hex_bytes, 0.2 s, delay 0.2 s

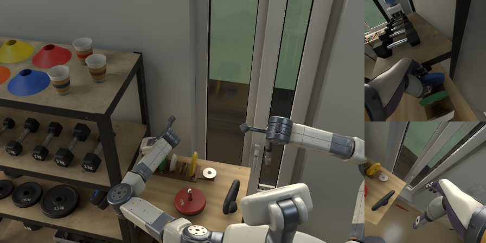R 274 1018 976, 0 100 0, 24 0 97, 96, tips 15 -12 123, 21 106 124, 4 106 125, -13 107 122, -28 104 102. L -160 1303 1261, 9 94 33, 97 0 -26, 23, tips 15 -27 124, 21 -66 125, 4 -66 126, -12 -67 121, -27 -69 109. Base. Camera 1408, -2 67 74, 100 3 0

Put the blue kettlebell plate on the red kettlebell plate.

800800800800800800000800800800800800800800800800800800800800800800800800800800800800D7A7FE7CB80080082D7F780084080080183D7FF802846800800800800
